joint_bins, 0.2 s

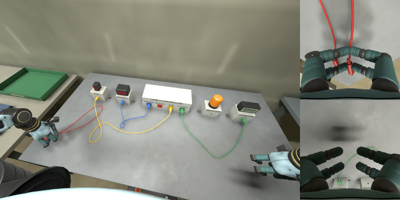R joints 63 108 -83 136 82 -72 -60, 284 -386 142, 0 0 -100, 0 100 0, 24, tips 19 -20 109, 19 20 109, -19 20 109, -19 -20 109. L joints 83 108 -118 99 89 -54 36, 258 565 34, 3 -3 -100, -69 -72 0, 0, tips 19 4 110, 19 -6 110, -19 -11 107, -19 11 107. Torso joints 794. Base. Head 12 50. Camera 126 17 639, 62 13 -77, 20 -98 0

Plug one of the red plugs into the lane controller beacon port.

128 128 128 128 128 128 128 53 128 128 128 128 128 128 128 128 128 128 128 128 128 130 146 161 119 107 106 0 128 128 128 128 128 128 128 128 128 128 128 128 128 128 128 128 128 128
